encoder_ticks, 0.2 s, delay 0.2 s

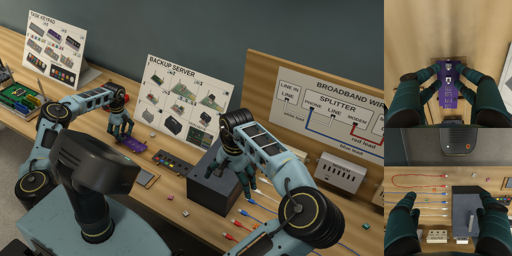R joints 140 33 -123 106 -51 80 147, 423 -123 1072, 0 0 -100, 0 100 0, 112, tips 19 -66 131, 19 66 131, -19 66 131, -19 -66 131. L joints 94 47 -120 50 -69 71 -6, 567 453 838, 0 -1 -100, 100 -8 0, 24, tips 19 20 131, 19 -20 131, -19 -20 131, -19 20 131. Torso joints 661. Base. Camera -164 -374 1872, 61 40 -69, 54 -84 0
3644,2425,654,3252,1468,2964,3722,112,19,-66,131,19,66,131,-19,66,131,-19,-66,131,3115,2584,679,2614,1263,2856,1975,24,19,20,131,19,-20,131,-19,-20,131,-19,20,131,661,0,0,2048

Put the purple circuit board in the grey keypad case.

3643,2425,654,3251,1469,2964,3722,112,19,-66,131,19,66,131,-19,66,131,-19,-66,131,3114,2582,679,2611,1263,2855,1974,13,19,14,131,19,-13,131,-19,-13,131,-19,13,131,661,0,0,2048
